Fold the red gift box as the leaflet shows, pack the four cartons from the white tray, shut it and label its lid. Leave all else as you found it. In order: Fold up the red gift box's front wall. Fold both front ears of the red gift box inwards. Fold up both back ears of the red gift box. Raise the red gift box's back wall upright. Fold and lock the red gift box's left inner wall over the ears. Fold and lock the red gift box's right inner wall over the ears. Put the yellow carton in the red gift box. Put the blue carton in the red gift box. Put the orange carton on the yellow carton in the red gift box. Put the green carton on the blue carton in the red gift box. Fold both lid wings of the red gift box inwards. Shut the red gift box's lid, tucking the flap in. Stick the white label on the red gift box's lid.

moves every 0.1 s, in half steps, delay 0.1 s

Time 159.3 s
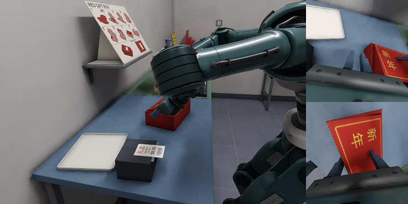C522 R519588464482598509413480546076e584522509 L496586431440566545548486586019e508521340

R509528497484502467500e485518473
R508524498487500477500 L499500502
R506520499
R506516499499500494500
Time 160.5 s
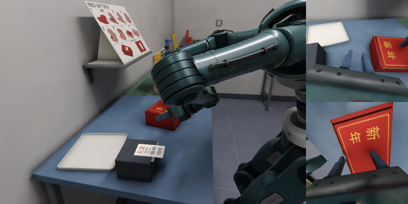C522 R519588465502600497412503547071e582523506 L503587422425551543558518580029e509526341

R472470551492500509460 L540498416450510570500e541576465
R474472548492500509460 L528498410443506563500e547556445
R477474545492500509460 L515498406438502552500e551530428
R482480536494502505464 L503498407434502540500e550498420
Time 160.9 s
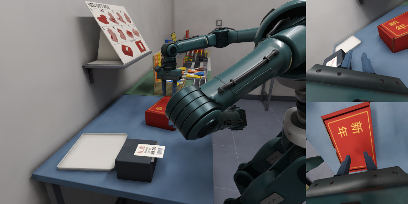C522 R514582476497600491411501547035e585521510 L512586405410524537543569559029e517541334

R489486524496500502500 L495498407431502530500e545474420
R495494511499500502500 L492496409428500524500e540462428
L491496414433500520500e535456442
L494498435455496513500e521470466
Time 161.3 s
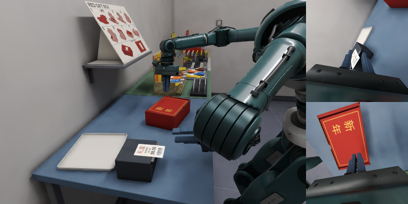C522 R511579481494599488412500547000e586520512 L512585386406518528523596516029e526537317

L495500458479492505500
L496500481494492501500
hold
hold
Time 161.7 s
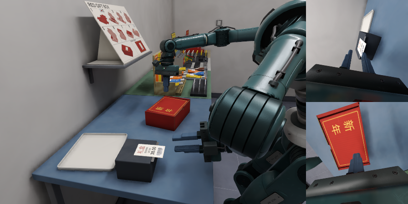C522 R511579481494599488412500547000e586520512 L510585376404518521517598496029e529533312

L486526503
L468546505
L457540507
L456520508500498500494
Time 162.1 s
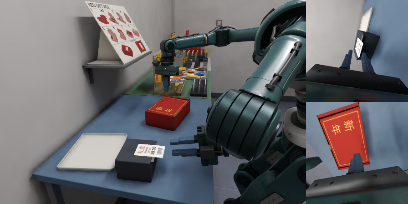C522 R511579481494599488412500547000e586520512 L507590376404517520517598496029e529535314

L466506508
L479502505
L492502502500500500497
hold
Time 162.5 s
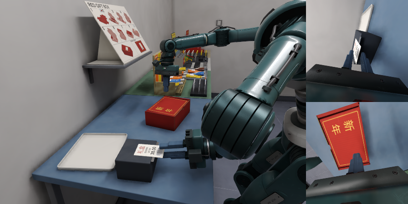C522 R511579481494599488412500547000e586520512 L500592378403517520517598496023e528535315

L500500500
L500500500500500500494
hold
L500500500500500500495
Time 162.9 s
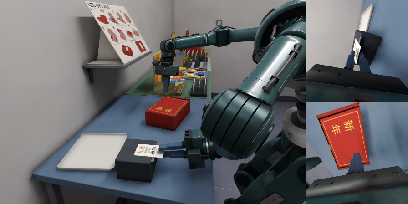C522 R511579481494599488412500547000e586520512 L500592378403517520517599497013e528535315

hold
L500500500500500500497
hold
L500502500499500497497
